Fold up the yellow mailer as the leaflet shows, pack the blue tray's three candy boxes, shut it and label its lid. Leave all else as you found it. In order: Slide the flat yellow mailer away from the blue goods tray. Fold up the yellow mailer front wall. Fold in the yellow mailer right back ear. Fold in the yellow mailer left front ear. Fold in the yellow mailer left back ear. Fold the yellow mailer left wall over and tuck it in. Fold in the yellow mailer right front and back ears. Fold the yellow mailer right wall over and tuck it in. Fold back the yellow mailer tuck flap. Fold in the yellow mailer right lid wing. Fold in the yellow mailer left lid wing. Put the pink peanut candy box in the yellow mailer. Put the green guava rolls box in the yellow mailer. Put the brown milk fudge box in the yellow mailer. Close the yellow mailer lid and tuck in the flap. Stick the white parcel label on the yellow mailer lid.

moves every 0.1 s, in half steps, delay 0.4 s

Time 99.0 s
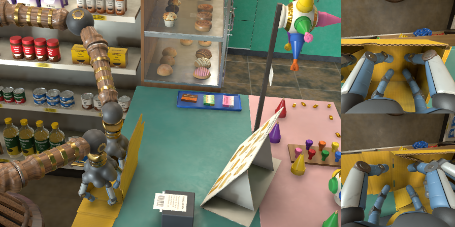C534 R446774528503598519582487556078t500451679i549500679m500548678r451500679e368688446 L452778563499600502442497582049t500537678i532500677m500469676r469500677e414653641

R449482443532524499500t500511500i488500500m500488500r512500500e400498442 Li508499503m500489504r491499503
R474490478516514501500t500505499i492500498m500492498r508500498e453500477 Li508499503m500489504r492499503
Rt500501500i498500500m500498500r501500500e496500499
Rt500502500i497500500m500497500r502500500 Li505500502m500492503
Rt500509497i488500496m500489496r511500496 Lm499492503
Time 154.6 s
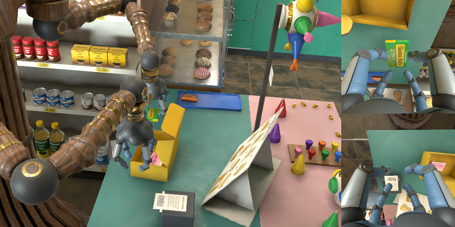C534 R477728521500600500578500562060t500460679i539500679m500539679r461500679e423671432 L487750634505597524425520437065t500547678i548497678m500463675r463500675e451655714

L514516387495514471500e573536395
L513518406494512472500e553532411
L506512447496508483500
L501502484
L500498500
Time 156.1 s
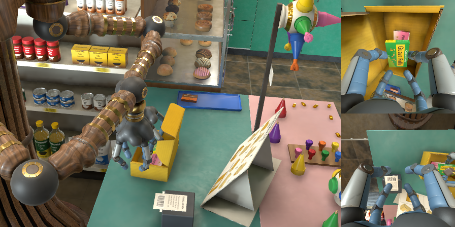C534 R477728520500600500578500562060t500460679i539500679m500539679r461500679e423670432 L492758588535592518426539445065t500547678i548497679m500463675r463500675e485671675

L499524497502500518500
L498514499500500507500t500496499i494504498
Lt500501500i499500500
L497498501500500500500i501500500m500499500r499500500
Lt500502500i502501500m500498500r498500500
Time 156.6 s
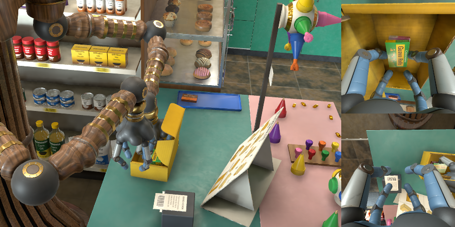C534 R477728520500600500578500562060t500460679i539500679m500539679r461500679e424670432 L495770587515596522419524447065t500547678i548497679m500463675r463500675e486675672

Lt500502500i502501500m500497500r497500500
Lt500502500i502501500m500496500r496500500
Lt500508500i507502500m500487502r487500502
Lt500507500i507503500m500486503r486500503
Lt500504500i504502500m500487503r487500503
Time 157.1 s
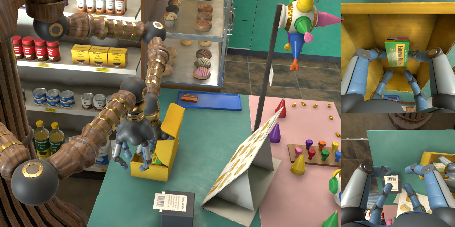C534 R477728520500600500578500562060t500460679i539500679m500539679r461500679e424670432 L495771587513597522418523447068t500550679i551496679m500462675r462500675e486676672

Lm500492502
Lt500499500i499501500r496500501
hold
hold
Lm500499500
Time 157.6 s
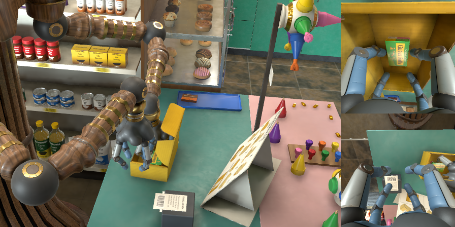C534 R477728520500600500578500562060t500460679i539500679m500539679r461500679e423670432 L495771587513597522418523447090t500557679i557499679m500447678r447500678e486676672

L497486498498500492500r499500500
L496468499495500478500
L489450502494500470500
L479436503493500467500e502472508
L467434507495490478500t500506500i506500500m500494500r494500500e504476505
L456438512497476498500m500493500r493500500
L452454533496458509500
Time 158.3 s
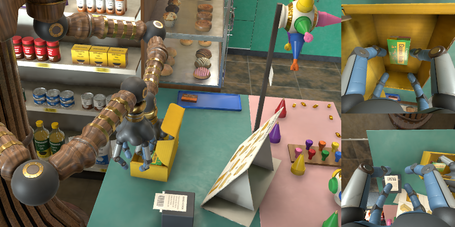C534 R477728520500600500578500562060t500460679i539500679m500539679r461500679e424670432 L495768587520596520420528447093t500556679i557500679m500444679r444500679e485675673

L454474563495438516500e457534555
L459488593492428516500e442500582
L464496615493428514500e439432601
L471498625494436513500e425408608
L482500622495446511500e401444608
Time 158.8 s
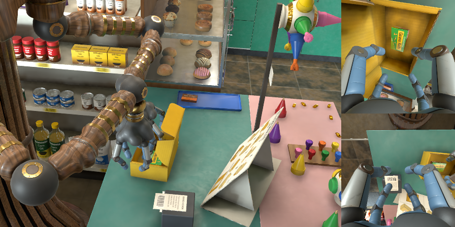C534 R477728520500600500578500562060t500460679i539500679m500539679r461500679e423670432 L486752591529594520435535432104t500562679i562500679m500438679r438500679e483673679

L495502621495452511500e385476599
L509504625495456511500e381482587
L521504628495458508500e386484569
L531504625496462507500e401484553
L540504622498466506500e429474535
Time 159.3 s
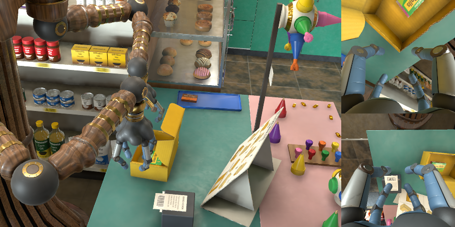C534 R477728521500600500578500562060t500460679i539500679m500539679r461500679e423671432 L477751622503597523485523404105t500562679i562500679m500437679r437500679e461661707

L550506618499470504500e456474519
L559506615498472503500e471484512
L568506611498474503500e487496506
L573506607498476503500e507506497
L579508599499478502500e523514491
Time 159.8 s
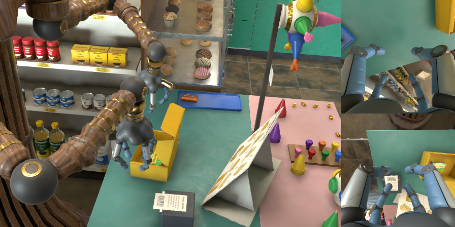C534 R477728521500600500578500562060t500460679i539500679m500539679r461500679e423670432 L484752657487598516521518404105t500562679i562500679m500437679r437500679e431655725

L584510595501480503500e543518482
L588512588501484503500e557520475
L588516577500486500500e562520471
L576520559501490498500
L556518539503494499500
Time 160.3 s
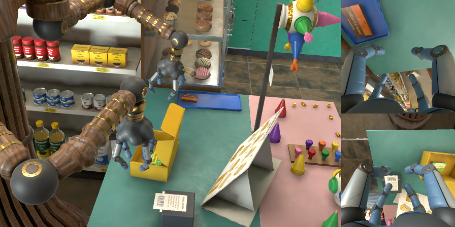C534 R477728521500600500578500562060t500460679i539500679m500539679r461500679e423671432 L503755688479598508544516411105t500562679i562500679m500437679r437500679e428655726

L525508516
hold
L496498495
hold
hold
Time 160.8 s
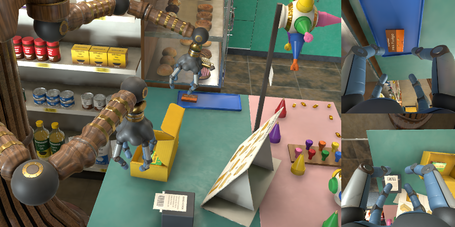C534 R477728521500600500578500562060t500460679i539500679m500539679r461500679e423671432 L525760708475597503554516418105t500562679i562500679m500437679r437500679e443660719

L499524497
L500548500500498500500
L498550499
L498542499e513522487
L498534499
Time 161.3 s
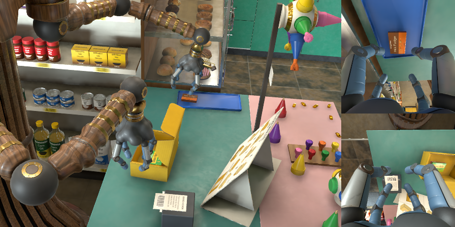C534 R477728520500600500578500562060t500460679i539500679m500539679r461500679e423671432 L526760708476597504554517418105t500562679i562500679m500437679r437500679e443661719

L497526498t500497500i497500500m500503500r503500500
L496514499t500492500i492500500m500508500r508500500
Lt500488500i488500500m500512500r512500500
Lt500488500i488500500m500512500r512500500
Lt500497500i498500500m500503500r503500500
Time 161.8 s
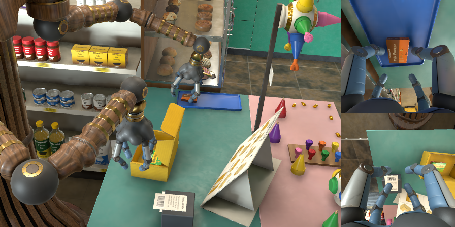C534 R477728521500600500578500562060t500460679i539500679m500539679r461500679e423670432 L526773708476597504555517418105t500562679i562500679m500437679r437500679e446668716

Lt500498499i496501499m500504499r504500499
Lt500496499i492502498m500507498r507500498
Lt500493498i489501497m500510497r510500497
L497494498
L497476498t500491498i489503497m500507498r507500498
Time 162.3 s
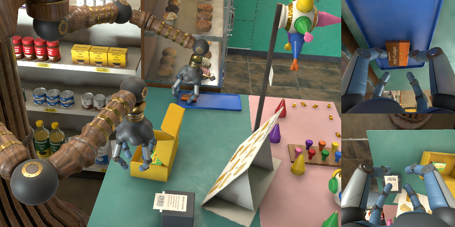C534 R477728521500600500578500562060t500460679i539500679m500539679r461500679e423671432 L526775708476597504555517418082t500551679i552499679m500449679r449500679e445669716

L494456494501502498500i490505498
L479452467502512497500i490506498m500504500
L460456436503524495500i490507498m500502500r502500500e479466517
L449462414504536493500e476460518
L442466402504544493500e479466515
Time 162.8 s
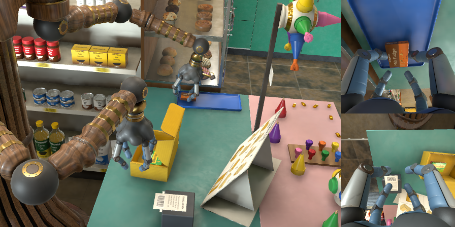C534 R477728521500600500578500562060t500460679i539500679m500539679r461500679e423671432 L526772708476597504555517418068t500548678i547496677m500460676r459500675e445668717

L438468397504546493500i491508497e483472511
L439470396504546493500e495476504
L439470396504546493500e506474499
L440470394505546492500e517478492
L440470394505548492500e524480489
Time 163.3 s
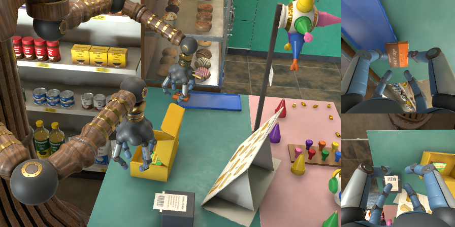C534 R477728520500600500578500562060t500460679i539500679m500539679r461500679e423671432 L514762687486598515528518406066t500547678i547496678m500462675r462500675e437658722

L438472393504548493500i491509497e536484481
L438472390504546493500e549486477
L442472388504546493500e562494467
L444478387504546493500e577502452
L449484384504546493500e590510439
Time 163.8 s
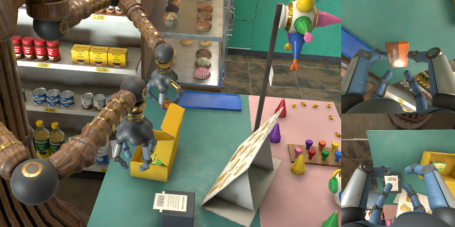C534 R477728520500600500578500562060t500460679i539500679m500539679r461500679e423671432 L498754659503597524485524404066t500547678i547496678m500462675r462500675e438651722

Re500504500 L460490386505546492500e600518424
L472496389505546492500e601518411
L486500400504546493500e587512414
L498502411503542495500e572512415
L507506419502526497500e561520421
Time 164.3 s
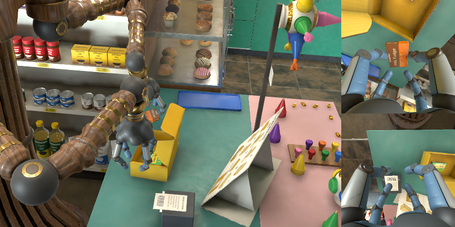C534 R477729521500600500578500562060t500460679i539500679m500539679r461500679e423671432 L484748627522595523447532422066t500548678i547497678m500462675r462500675e456649711

L515512422e554530421
L518520421e549536422
L519520427
L511510454
L500502486
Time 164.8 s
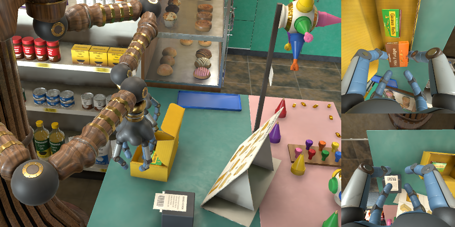C534 R477728521500600500578500562060t500460679i539500679m500539679r461500679e424671432 L484749601534592518425538445066t500548678i547497678m500462675r462500675e480654687

hold
hold
hold
hold
hold
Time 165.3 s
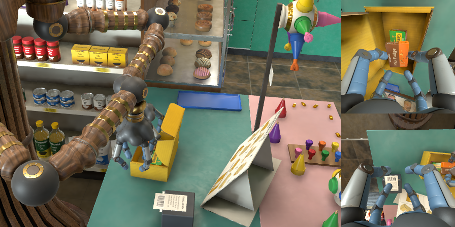C534 R477728520500600500578500562060t500460679i539500679m500539679r461500679e424671432 L487753588534592518426538445066t500548678i547497678m500462675r462500675e488660673

L497496501
hold
hold
hold
L518522495501502496500
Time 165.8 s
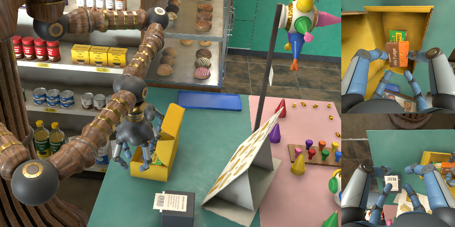C534 R477728520500600500578500562060t500460679i539500679m500539679r461500679e423671432 L487753588534592517426538445066t500548678i547497678m500462675r462500675e488660673

L537546491e504520491
L534552491502500508500e504516486
L523548494504500519500
L512536496504500524500
L501522498503500521500t500494498i493504498
L497510501501500513500t500498500i498502500
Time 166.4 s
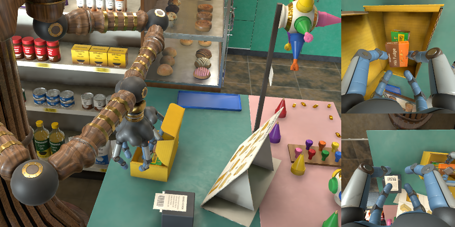C534 R477728520500600500578500562060t500460679i539500679m500539679r461500679e423671432 L492758588536592517426539445066t500548678i547497678m500462675r462500675e488663672

Lt500501500i501500500m500499500r499500500
R499498497501492496500 Lt500502500i501501500m500498500r498500500
R503500495502484489500 Li501501499m500497500r497500500
R504500493502482487500 Lt500502499i502501499m500497500r497500500
R502498494502482487500 L497492498501500496500t500505500i505501500m500492501r491500501
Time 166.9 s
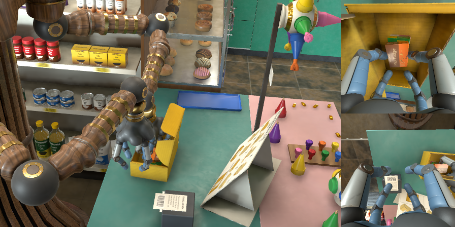C534 R477728520500600500578500562060t500460679i539500679m500539679r461500679e423671432 L495767587519596521420527447066t500548678i547496678m500462675r462500675e489666671

R502498494500482488500 L493474500497500479500t500508500i508503500m500488502r488500502
R502498494500482488500 L484452502493500467500t500505501i506503501m500488503r488500503e500480507
R503498495502484487500 L465436506495500478500i503502500m500491502r491500502e502470508
R503498495502484487500 L449432512499504494500t500498501i498501501m500500502r500500502e498468511
R502500494500482488500 L453448517504522505500t500492500i492501501m500509501r508500501e494458520
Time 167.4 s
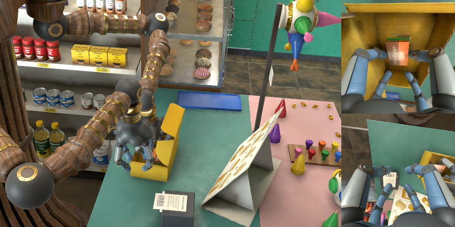C534 R479728519509600502569493572060t500460679i539500679m500539679r461500679e420671429 L495767587520596521420528446074t500552678i551497678m500458676r458500675e489666671

R503498495500482488500 L463468521507540514500t500488500i489501501m500511501r511500501e489446528
R503498495503482488500 L466478526510548518500t500488500i488500500m500506500r505500500e484442532
R503500495503484488500 L469480525508546517500t500494500i494500500m500504500r505500500e481444533
R501500496500490493500 L480486513503528509500i497500499m500504499r503500499e487468520
Lt500496499i494500498m500509498r509500498e497492505
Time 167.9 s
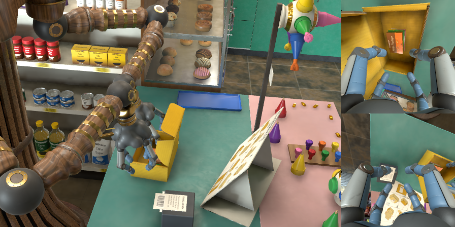C534 R480728518519598505555485582060t500460679i539500679m500539679r461500679e416672425 L486752589534593515421537451086t500554679i554500679m500449679r449500679e488657675

Lt500499500i498500500m500501500r501500500
L500500500t500499500
hold
hold
Lm500499500
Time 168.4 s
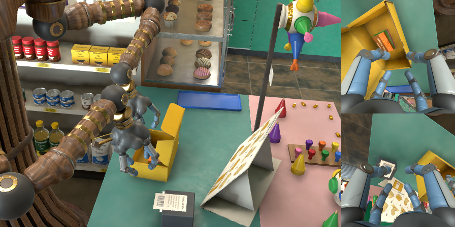C534 R482728517526596508543481588060t500460679i539500679m500539679r461500679e412672422 L480748594528595510407530481064t500543679i543500678m500459679r458500678e484646682

L496498499
hold
hold
hold
B497500500
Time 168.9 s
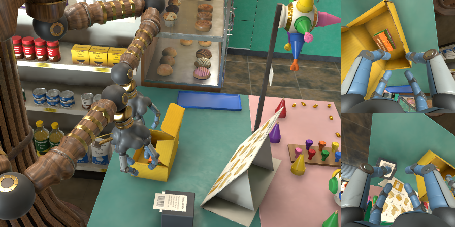C534 R482728517526596508544481588060t500460679i539500679m500539679r461500679e412672422 L480748594528595510407530480064t500542679i542500679m500458679r458500679e484646682

B487499499
B472498498
L492494502500500500500 B459497498
B449496497
B443496496
B442496496
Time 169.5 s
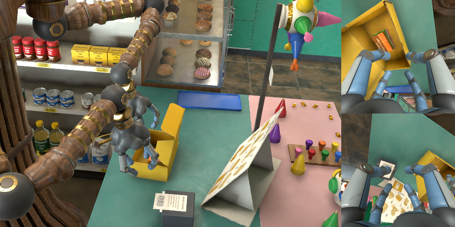C534 R481729518526596508544481588060t500460679i539500679m500539679r461500679e409672423 L479749594528596511406529480065t500542679i542500679m500458679r458500679e482646682

B445497497
B450497497
B459497498
B471498498
B485499499
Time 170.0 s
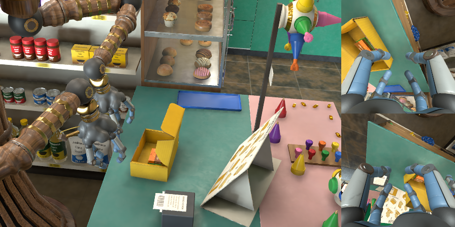C534 R451728525526596508545481587060t500460679i539500679m500539679r461500679e381672430 L451748602528596510406529481065t500542679i542500679m500458679r458500679e456646689

hold
hold
hold
hold
hold
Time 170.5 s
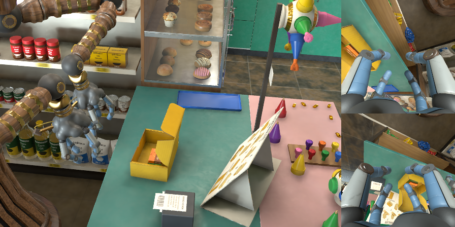C534 R432728530527596507545481587060t500460679i539500679m500539679r461500679e361672437 L432748607528595510406529482065t500542679i542500679m500458679r458500679e438646695

hold
hold
hold
hold
hold
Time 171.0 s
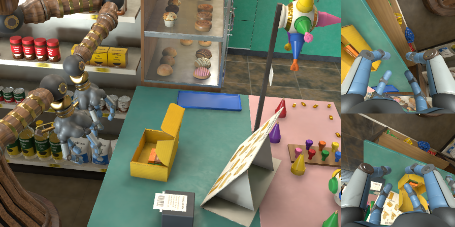C534 R433728530526596508545481587060t500460679i539500679m500539679r461500679e361672436 L433748607528596510406529482065t500542679i542500679m500458679r458500679e438646695

R530520512511478490500 L530498512488514497500t500498499i497500499m500503499r502500499
R562542526520458480500 L565498525474530495500t500498500i498500500m500502500r502500500
R567546529525454476500 L575496535468536494500t500498499i496500499m500504499r504500499e391466627
R564544527525454476500e468560501 L575496539468538491500t500495499i493500498m500507498r508500498e388464613
R561544523524454478500e481538504 L571496537468536491500t500499500i499500500m500501500r501500500e396468587
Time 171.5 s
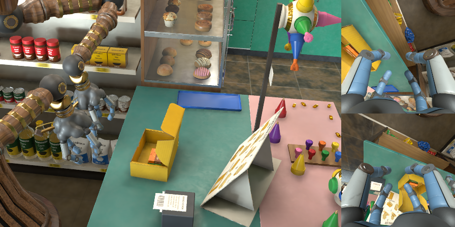C534 R433728530526596508545481587060t500460679i539500679m500539679r461500679e361672436 L433748607528596510406529482065t500542679i542500679m500458679r458500679e438646695

R556542520522458476500e489538510 L565496528469532492500t500497499i496500499m500504499r503500499e423466560
R551540517521460478500 L561498523471532493500t500502501i503500501m500497501r496500501
R548538514520464480500 L556498520473530494500m500497501r497500501
R534526510516476487500 L542496513480520494500
R519516508511486490500 L528496509489512495500
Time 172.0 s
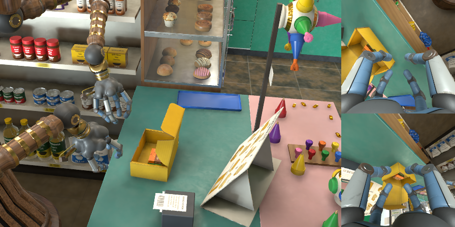C534 R451740539533585540501457590060t500460679i539500679m500539679r461500679e354686437 L452748614530592475406532504055t500538678i537500678m500464678r464500677e412637723

R514512507507490493500 L513498506491510499500
R513512506504490493500 L508500503490512501500e533448460
R514512504504490493500 L518498505491510496500e534450455
R514512504506490494500 L530498510494506494500e515490484
R514514507506490494500 L526500507496506495500e487548527
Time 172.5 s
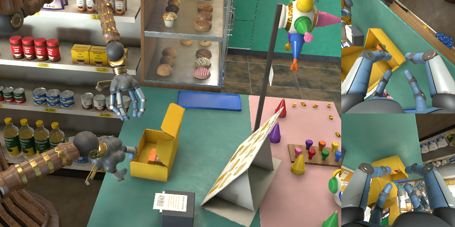C534 R462749544530573562469446578060t500460679i539500679m500539679r461500679e354697442 L466748618526583451410539518059t500539679i539500678m500461679r460500679e407625725

R514512507506490494500 L515498503491510499500e471580548
R513510509506490494500 L513496502489510498500e468586546
R516510505506488494500 L516496501491510496500e464592544
R516514505506488494500e515524531 L522498503491512496500e466608538
R517518506506490494500e507518522 L533498505488514497500e466626530
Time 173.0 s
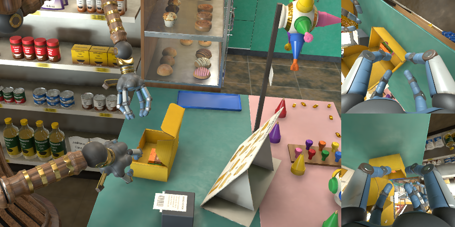C534 R467753546526568569459444572060t500460679i539500679m500539679r461500679e357702447 L472748620524579444412543523059t500539679i539500678m500460679r460500679e410620721

R519522508506488494500e522518536 L541498507485516497500e473628516
R522520507506488494500 L542500508483518496500e484616502
R520522510506488494500 L542500508484518495500
R514526507504490493500 L552502508482520495500
R509530504 L568502509479524496500
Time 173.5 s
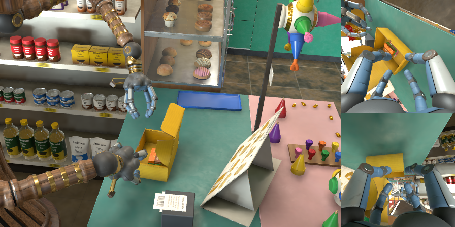C534 R471757549522562575448442563060t500460679i539500679m500539679r461500679e360707454 L478747620518572433416547528059t500539679i539500678m500460679r460500679e400647733

R504532501501498498500 L576504509478524493500e558586437
R502526501 L571506501482520495500
R498518499 L553504492488514497500
R496512499m501499500r500498500 L516500475495506497500
L487498461
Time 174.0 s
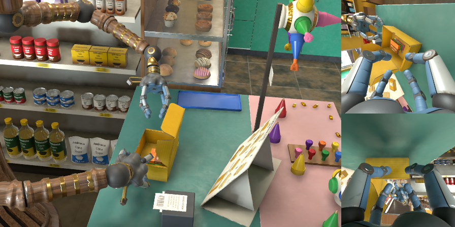C534 R477764551517558580440442555060t500460679i539500679m500539679r461500679e365712463 L493747623505559419425555535060t500540679i539500678m500460679r460500679e401677728

Rm503496499r502495499 L480496458e504498498
Rm504496499r503494499 L483496460e508496495
Rm505496499 L487498461500500500500e510500492
Rm505496499r504494499 L492500461e513502487
Rm506495499 L497498465
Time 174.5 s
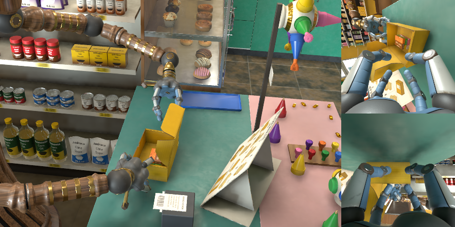C534 R477767551517556581439442553063t500460679i539500679m497542679r458503679e365713465 L503748619497550413431561538060t500540679i539500678m500460679r460500679e410687717

Rr504493499 L503498466
Rm506495499 L506500468
Rm507494499r505492499 L506500473
L502500482
L499498502
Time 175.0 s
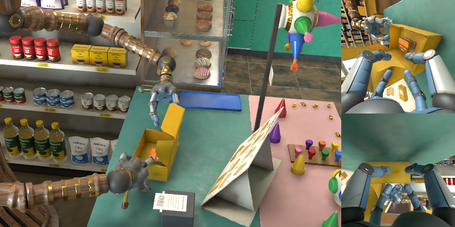C534 R477767551517556581439442553062t500460679i539500679m498542679r459502679e366713466 L501748608497550413430561538059t500540679i539500678m500461679r460500679e412686715

Rm507494499r505492499 L491496528
Rm508494499r505491499 L489494550m500498501e482494520
L495496559e487494516
Rm508494499r505491499 L505498558m500499500e493498507
L516500556
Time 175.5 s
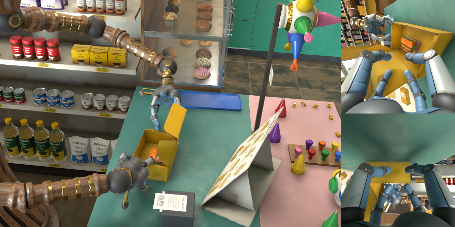C534 R477767551517556581439441553061t500460679i539500679m498541679r459502679e366713466 L502748604497550413430561538059t500540679i539500678m500461679r460500679e415687713

Rm508494499 L522486550503500499500
Rm509494498r505491498 L518448531510502499500e520446506
L514408504523504498500e530410510
L516386472534506499500e543410492
Rr504491498 L517382444543508497500e560424467
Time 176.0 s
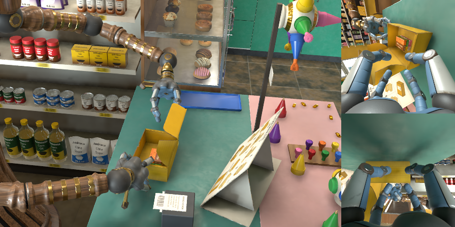C534 R477767551517556581439441553060t500460679i539500679m499540679r460501679e366713466 L503748619497550413431561538060t500540679i539500678m500460679r460500679e410687717

L519392419553510496500e583424435
L519410405557512497500e598430404
L517440397555510496500e599428385
Rm509494498r505491499 L516466396553508496500e594414370
Rm509494498 L509484398550510497500e579416360
